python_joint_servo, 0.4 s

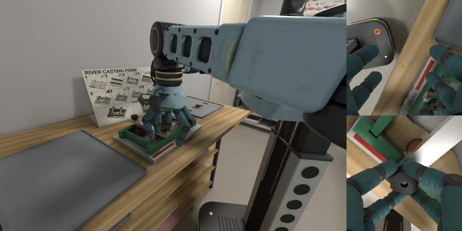R joints 83 6 -88 85 83 -91 155, 434 56 96, 0 0 -100, 24 -97 0, 5, tips 19 -15 131, 19 6 129, -19 15 131, -19 -6 129. L joints 96 67 -87 124 -83 96 45, 394 238 171, 0 0 -100, 98 -22 0, 56, tips 19 36 131, 19 -36 131, -19 -36 131, -19 36 131. Torso joints 707. Base. Camera 351 587 376, 8 -92 -39, -99 -10 4
right.servo_j([1.457, 0.106, -1.528, 1.482, 1.456, -1.592, 2.699])
right.gripper.move(0.005)
right.move_thumb(0.019, -0.015, 0.131)
right.move_index(0.019, 0.006, 0.129)
right.move_middle(-0.019, 0.015, 0.131)
right.move_ring(-0.019, -0.006, 0.129)
left.servo_j([1.675, 1.165, -1.521, 2.160, -1.457, 1.667, 0.780])
left.gripper.move(0.056)
left.move_thumb(0.019, 0.036, 0.131)
left.move_index(0.019, -0.036, 0.131)
left.move_middle(-0.019, -0.036, 0.131)
left.move_ring(-0.019, 0.036, 0.131)
torso.move(0.707)
base.move(0.000, 0.000, 0.000)

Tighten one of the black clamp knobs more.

right.servo_j([1.457, 0.107, -1.525, 1.485, 1.456, -1.595, 2.746])
right.gripper.move(0.044)
right.move_thumb(0.019, -0.022, 0.131)
right.move_index(0.019, 0.039, 0.132)
right.move_middle(-0.019, 0.022, 0.131)
right.move_ring(-0.019, -0.039, 0.132)
left.servo_j([1.675, 1.167, -1.521, 2.163, -1.457, 1.667, 0.781])
left.move_index(0.019, -0.037, 0.131)
